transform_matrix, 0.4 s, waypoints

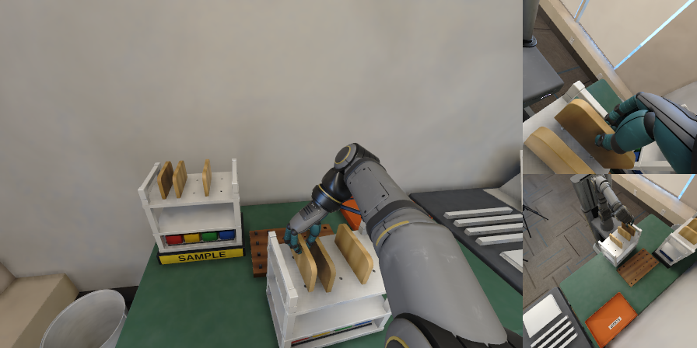R 341 17 1050, 1 -6 -100, -12 99 -6, 8, tips 13 28 105, 18 49 105, 3 49 105. Base. Camera 29 148 1438, 85 -10 -52, -12 -99 0
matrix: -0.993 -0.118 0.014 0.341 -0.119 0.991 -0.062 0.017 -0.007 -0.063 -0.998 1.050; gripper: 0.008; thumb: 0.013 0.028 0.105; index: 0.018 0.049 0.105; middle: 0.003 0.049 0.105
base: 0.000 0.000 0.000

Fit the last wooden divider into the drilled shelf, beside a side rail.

matrix: -0.993 -0.114 0.014 0.341 -0.115 0.991 -0.066 0.017 -0.007 -0.067 -0.998 1.037; gripper: 0.000; thumb: 0.013 0.037 0.103; index: 0.017 0.043 0.103; middle: 0.004 0.044 0.104
